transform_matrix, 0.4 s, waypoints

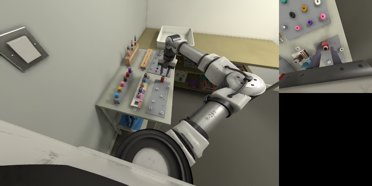R 801 -12 87, 0 0 -100, -20 -98 0, 32. Camera 242 20 544, 59 16 -79, 27 -96 0
matrix: 0.979 -0.204 -0.001 0.801 -0.204 -0.979 0.003 -0.012 -0.001 -0.003 -1.000 0.087; gripper: 0.032

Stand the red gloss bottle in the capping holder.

matrix: 0.979 -0.204 0.000 0.800 -0.204 -0.979 0.002 -0.013 0.000 -0.002 -1.000 0.049
